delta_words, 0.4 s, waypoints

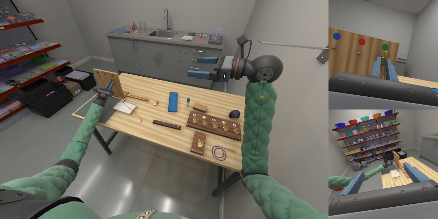R 120 215 445, -88 16 44, 45 -1 89, 110. L -439 572 888, 32 -37 87, 94 1 -34, 15. Camera 753, 0 71 71, 100 0 0

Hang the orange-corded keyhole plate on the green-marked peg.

R up 1 near 1 tipaway 0 L down 2 tipnear 2 tipleft 1 close 15
